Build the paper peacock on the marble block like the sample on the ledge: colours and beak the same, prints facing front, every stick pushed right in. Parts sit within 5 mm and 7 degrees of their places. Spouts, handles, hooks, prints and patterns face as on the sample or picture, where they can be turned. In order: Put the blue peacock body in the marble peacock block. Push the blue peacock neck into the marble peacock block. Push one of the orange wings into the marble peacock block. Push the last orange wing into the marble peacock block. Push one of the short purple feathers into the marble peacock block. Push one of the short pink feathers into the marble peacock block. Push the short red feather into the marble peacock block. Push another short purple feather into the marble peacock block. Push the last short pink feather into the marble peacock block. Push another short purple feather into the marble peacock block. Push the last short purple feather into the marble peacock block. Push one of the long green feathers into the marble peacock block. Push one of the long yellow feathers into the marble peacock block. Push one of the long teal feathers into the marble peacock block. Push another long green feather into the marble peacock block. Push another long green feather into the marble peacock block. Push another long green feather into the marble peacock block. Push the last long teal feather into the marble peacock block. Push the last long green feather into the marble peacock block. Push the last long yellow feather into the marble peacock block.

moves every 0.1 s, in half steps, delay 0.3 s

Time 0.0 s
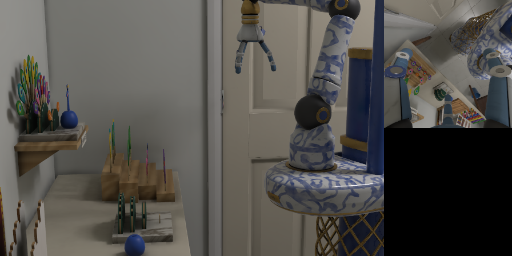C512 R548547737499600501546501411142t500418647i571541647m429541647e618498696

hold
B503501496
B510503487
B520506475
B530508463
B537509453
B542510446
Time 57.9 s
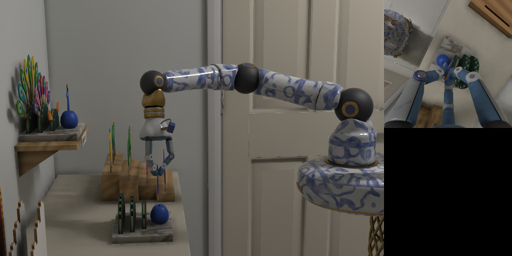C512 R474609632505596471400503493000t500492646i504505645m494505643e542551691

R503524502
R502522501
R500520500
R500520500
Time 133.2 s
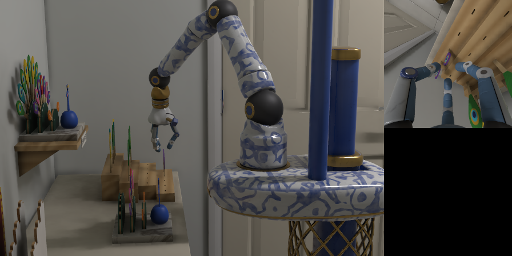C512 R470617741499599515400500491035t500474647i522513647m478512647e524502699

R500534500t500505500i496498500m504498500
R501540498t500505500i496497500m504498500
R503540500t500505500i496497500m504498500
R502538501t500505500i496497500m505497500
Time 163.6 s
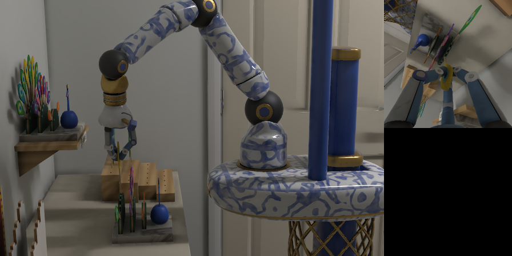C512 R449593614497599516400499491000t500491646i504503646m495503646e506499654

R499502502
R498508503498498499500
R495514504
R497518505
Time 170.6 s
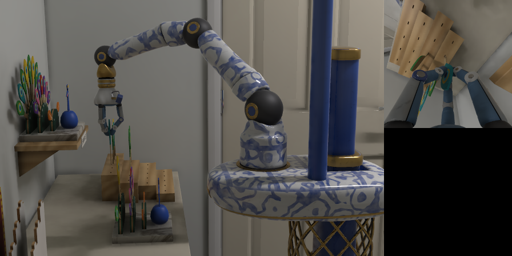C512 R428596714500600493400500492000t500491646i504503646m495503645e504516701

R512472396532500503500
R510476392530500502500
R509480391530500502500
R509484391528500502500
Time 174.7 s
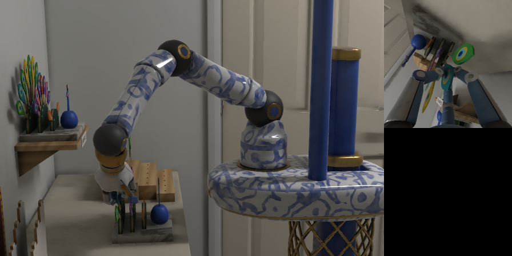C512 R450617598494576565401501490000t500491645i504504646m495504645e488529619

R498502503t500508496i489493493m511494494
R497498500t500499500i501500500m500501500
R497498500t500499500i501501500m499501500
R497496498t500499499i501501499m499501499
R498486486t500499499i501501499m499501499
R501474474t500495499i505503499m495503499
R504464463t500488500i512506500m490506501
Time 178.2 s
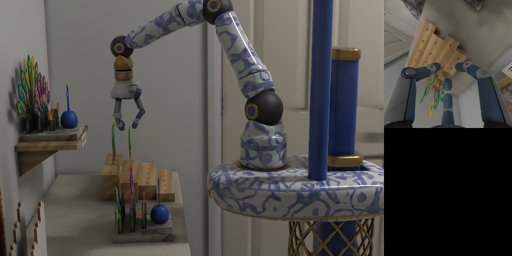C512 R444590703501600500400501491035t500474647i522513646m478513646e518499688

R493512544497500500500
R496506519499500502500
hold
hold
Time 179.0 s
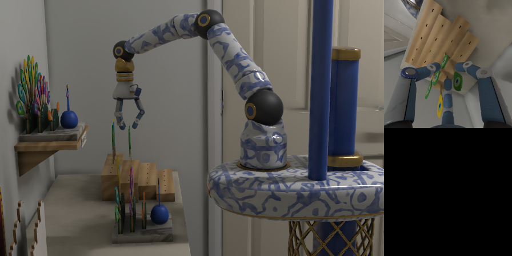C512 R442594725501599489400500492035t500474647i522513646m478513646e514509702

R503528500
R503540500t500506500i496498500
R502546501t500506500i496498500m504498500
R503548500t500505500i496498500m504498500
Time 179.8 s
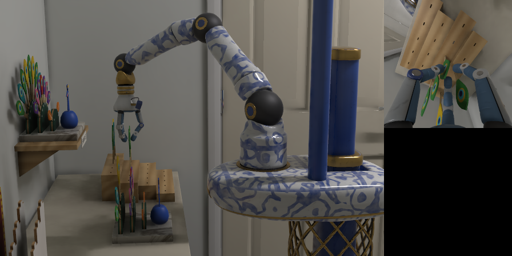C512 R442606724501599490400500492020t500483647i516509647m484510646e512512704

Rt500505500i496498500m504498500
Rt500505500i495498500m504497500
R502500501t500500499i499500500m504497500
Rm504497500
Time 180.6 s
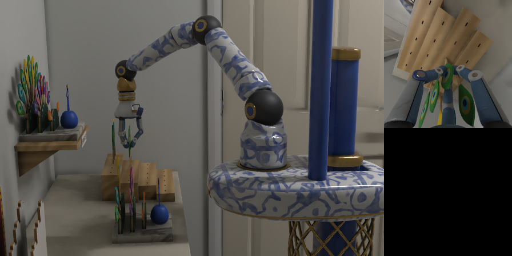C512 R443611725501599490400500492007t500489647i510507647m491506647e512514706

R503452485t500533475i466478465m532479466
R510450458503500500500t500531476i467478464m533479464
R518452429506500499500m533479465
R526458408507500500500
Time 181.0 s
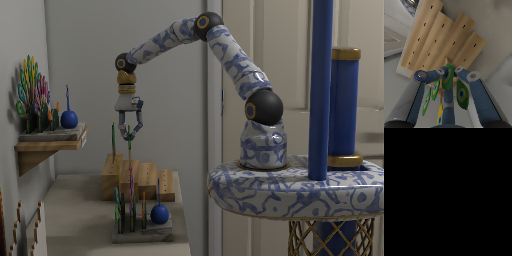C512 R443603724501599490400500492000t500493646i505506645m495505645e513511704

R527466399507500500500
R528470398507500500500
R528472395506500499500e534462438
R526474394506500499500e533468440
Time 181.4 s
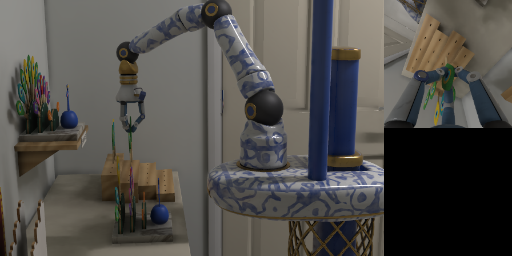C512 R447593708500600495400499492000t500493646i504506645m495505645e519501693

R526474394507500500500e531472439
R525476393507500500500
R523476391507500500500
R520476392507500500500
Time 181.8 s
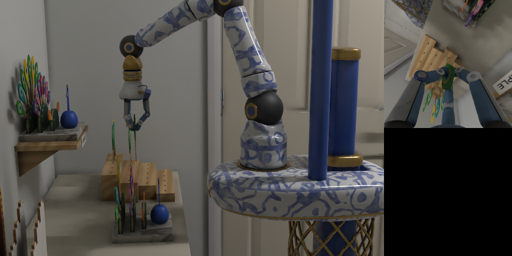C512 R453588685499600500400499491000t500493646i504506645m495505645e526492678

R519478393510500500500
R516478394510500500500
R515478393509500501500
R513480392509498501500
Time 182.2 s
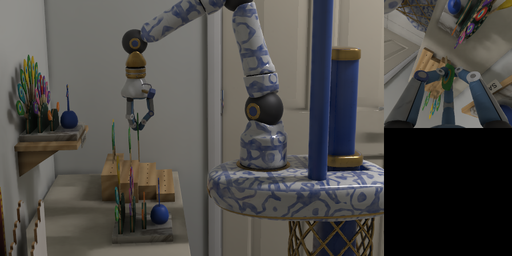C512 R458582661499600507400499492000t500493646i504506645m495505645e533488665

R510482392510498500500
R504484390512500501500
R498488388513500502500
R494494388516500502500
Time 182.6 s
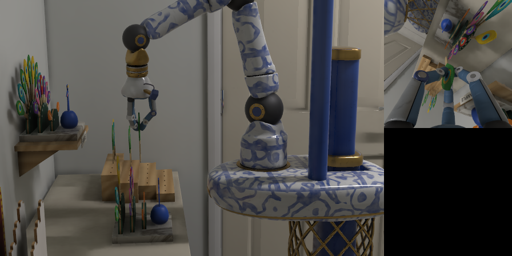C512 R461578638498599515400499491000t500493646i504506645m495505645e533487659

R487500390516500502500e406542460
R478514399516500502500e406552446
R471528413518500503500e415560433
R466546437515500503500
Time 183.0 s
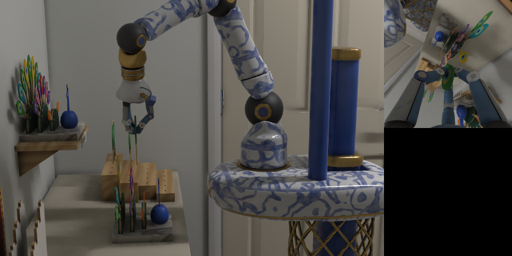C512 R461576614497596526400499491000t500493646i504506645m495505645e519491655

R467562464512498504500
R470574498508498503500
R476580520506500502500
R486566527
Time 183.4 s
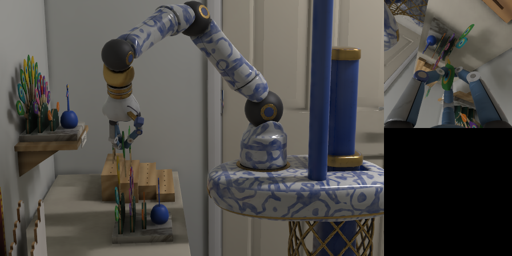C512 R454583597496592538400500491000t500493646i504506645m495505645e500504641

R494544523
R498520513
hold
R500500500
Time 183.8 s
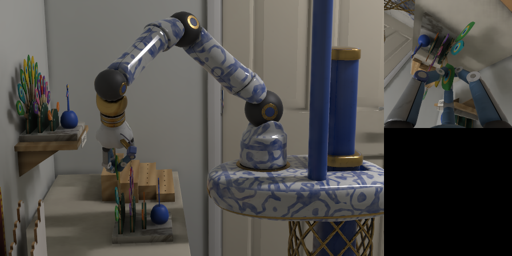C512 R450598600496591542400499491000t500493646i504506645m495505645e494511637

hold
hold
R500504503501498498500
R500508507501496496500
R499512509502496494500
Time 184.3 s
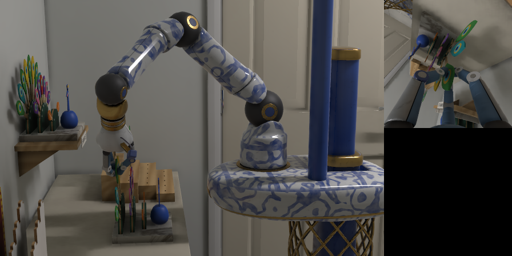C512 R450600601495591541400499491000t500493646i504506645m495505645e493511638

R499516512501496496500
R499518512
R499516512e491506509
R499516509
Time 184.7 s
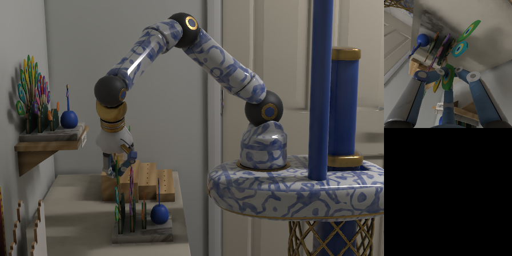C512 R450601603497591542401502489000t500493646i504506645m495505645e492512639

R499520512
R498520513
R498520513
R498520513
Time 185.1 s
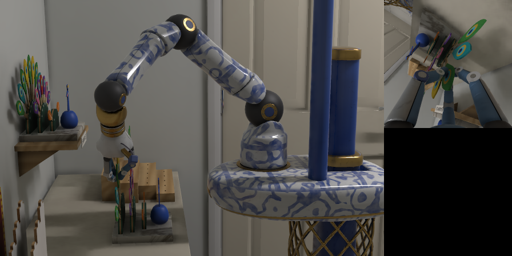C512 R449605604497591542401502488000t500493645i504506645m495505645e491513640

R499516512
R499512509
Rt500530477
hold
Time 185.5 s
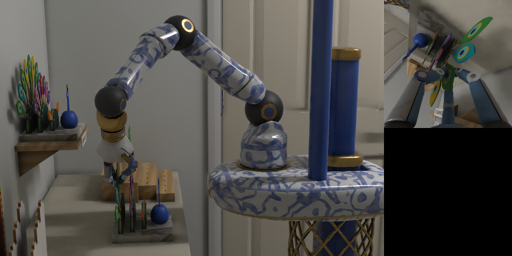C512 R449608606497591542401502488000t500493645i504506645m495505645e490514641

hold
R499502504t500517490i481487485m519488485
R499500502t500501500i499500500m501500500
R497498500t500499500i501500500m499500500
R496496499t500499500i501500500m499500500
R497484490t500499499i501500499m499500499
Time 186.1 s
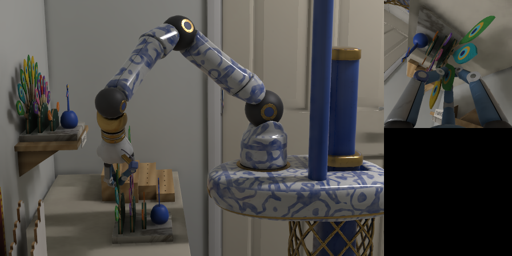C512 R449609607497591542401502488000t500493646i504506645m494505645e490514641

R501468481t500499499i501501499m499501499
R504452471t500491499i508503500m493504500
R504442471t500483499i514506501m487506501
R501446488t500485500
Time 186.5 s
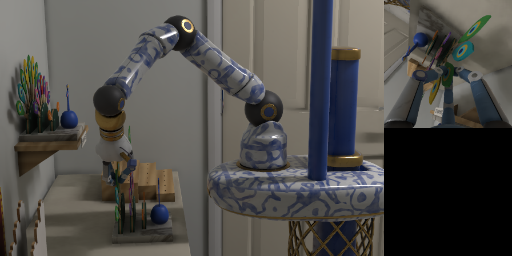C512 R449606605497591542401503488005t500489646i507507645m492507645e490514640

R495454514497500500500t500492501i509503501e511482520
R490460549496500499500t500499501i505501501m496502501
R485466580493502500500
R483474596491502499500
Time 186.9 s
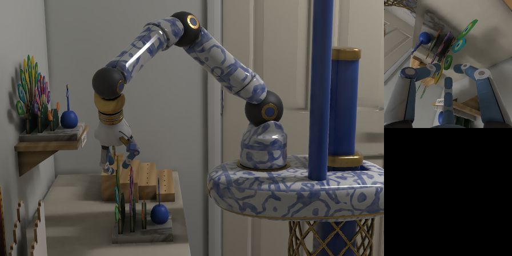C512 R449595601497591542401502488031t500474646i519512646m481512646e493511638

R483480603491502499500m499500500
R482486605491502499500e534474563
R482490605491500499500e530480561
R484494606491500499500
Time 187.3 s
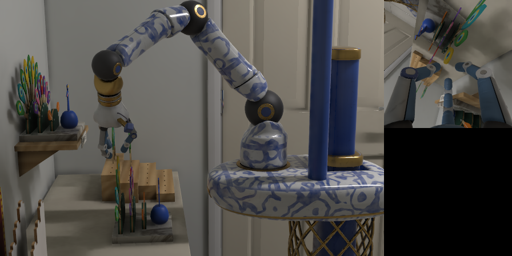C512 R446588619497593536401502488034t500475646i522512647m479513647e499503650

R484496606491502499500
R482498605491502499500
R481500607491500499500
R481502607490500500500e515500548
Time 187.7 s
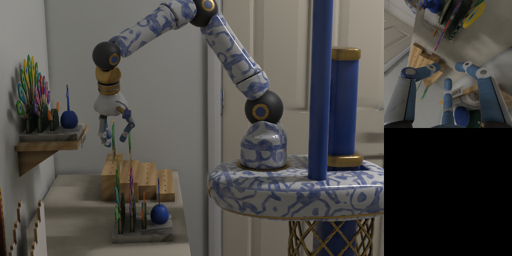C512 R442586642498596530401501489035t500475646i522512647m478513647e507498663

R482502605492502501500e511506550
R482502608493502500500
R481502607491500499500
R482504605490500500500
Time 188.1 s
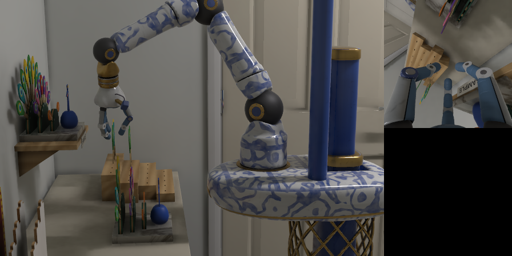C512 R438587665499597522401501489035t500475646i522512647m478513647e511497673

R482504605490502500500
R482504605490502500500
R481504607490502500500e488534558
R481502607490500500500e486542558
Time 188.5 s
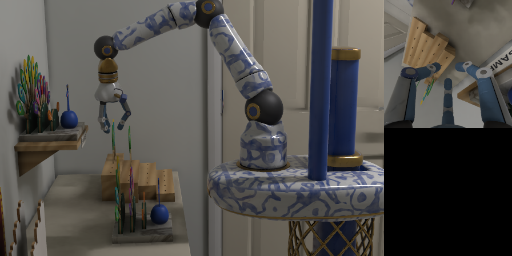C512 R434587688499599515401501490035t500475646i522512647m478513647e512500683

R480502604491500499500e482548553
R480502601491502499500
R481502592490502500500
R485502570
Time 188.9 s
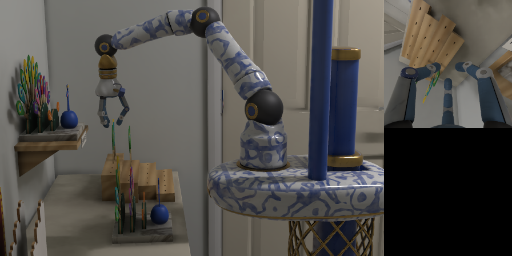C512 R430588711500600507400501491035t500475646i522512647m478513647e510508695

R490502545497500500500
R495502521
hold
hold
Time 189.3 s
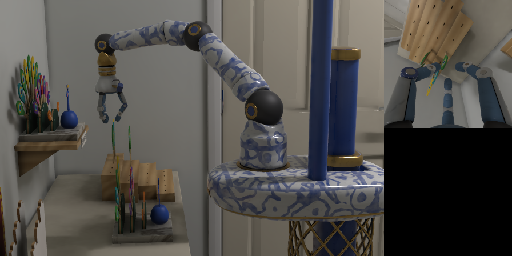C512 R427588729500600500400500492035t500475646i522512647m478513647e504519704

hold
hold
R500514500t500503500i497499500m502498500
R501530498t500505500i496498500m504497500
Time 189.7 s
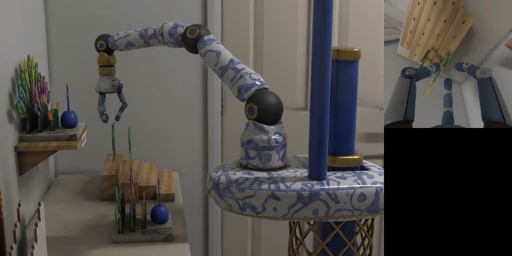C512 R426589730500600500400500492035t500475646i522512647m478513647e503521705

R503542500i495497500
R503546500t500505500i496497500m505498500
R503548500t500505500i495497500m505498500
R503548500t500505500i495497500m505498500
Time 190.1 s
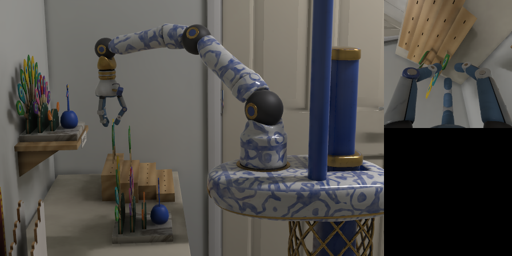C512 R426593730500600500400500491029t500478646i519511647m480511647e503521706

R502538501t500505500i495497500m505497500
R500524500t500505500i495497500m505497500
R500512500t500505500i495497500m505497500
R503504500t500505500i495497500m505497500
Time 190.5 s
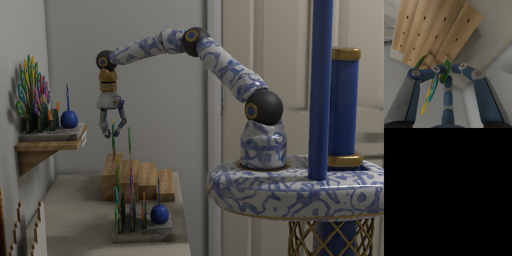C512 R427603730500600500400500492017t500484647i514508647m485509647e503523707

Rt500505500i495497500m505497500
Rt500499500i499499500m505497500
Rt500499499m505496499
R500496500t500514493i484490489m515490489
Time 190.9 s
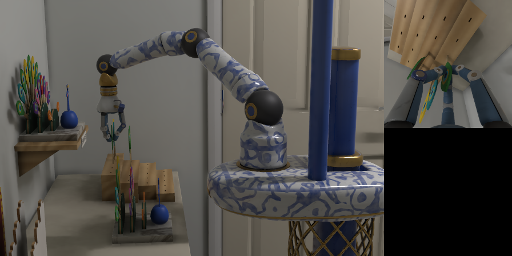C512 R427606730500600500400500492006t500489647i509505647m491506647e503524708

R500482500t500527484i470482474m528483474
R501468498t500534475i462478459m535479460
R502462494i463478461m534479462
R503462485t500531476e512484496
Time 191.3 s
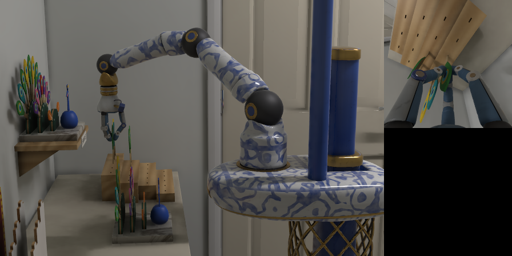C512 R427605730500600500400500492000t500490646i507504646m495504646e503524708

R509462460
R516464433
R522470410499500502500
R522476400
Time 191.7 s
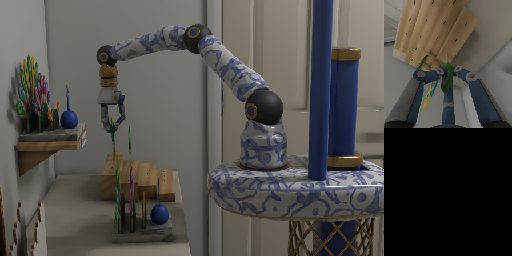C512 R428597728500600500400500491000t500492646i506504646m496504645e505521707

R522482396
R521486395
R520490392e517468463
R520490392497500500500e515472464
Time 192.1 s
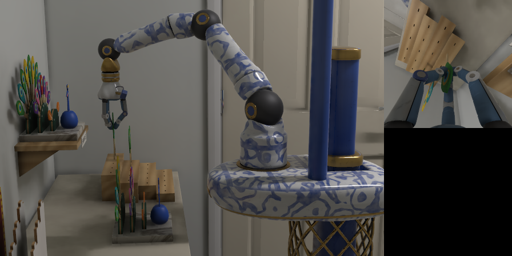C512 R432591708499600500400499491000t500492646i506504646m496504645e510510699

R519492393e512474462
R519494393e509478460
R519496393e506482460
R521496395e505484462
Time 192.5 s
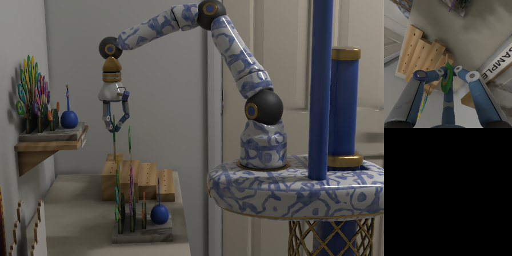C512 R436589685498600500400498492000t500492646i506504646m496504645e514502690

R522496393499500502500e502486462
R522498393
R522500393
R522502396
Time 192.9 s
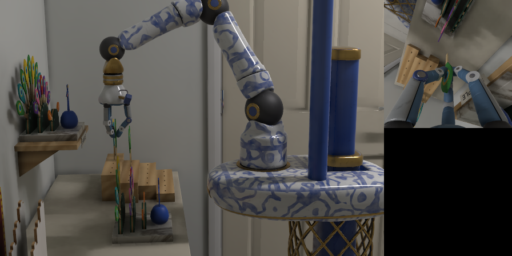C512 R441588661498600500400498491000t500492646i506504646m496504645e516497681

R522506407
R519510425
R511514454
R503514478
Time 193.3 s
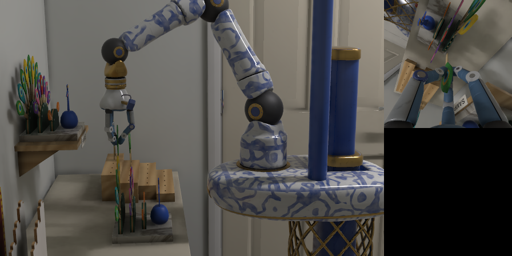C512 R445588638498600500400498492000t500492646i506504646m496504645e515495672

R500510493
hold
hold
hold
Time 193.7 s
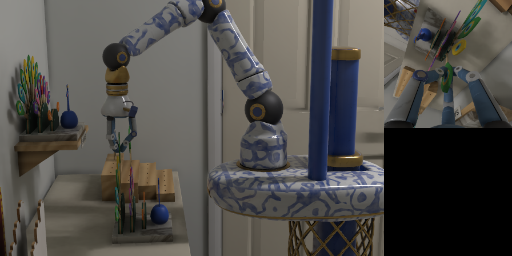C512 R447591629498600499400498492000t500492646i506504646m496504645e512496668

hold
R500508500
R500516500500502500500
R500520500500504500500
R500520500
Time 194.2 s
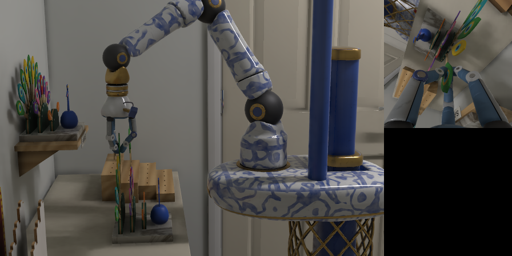C512 R447592629498600499400498492000t500492646i506504646m496504645e512496668

R500520500
R498518499
R498518499
R500520500
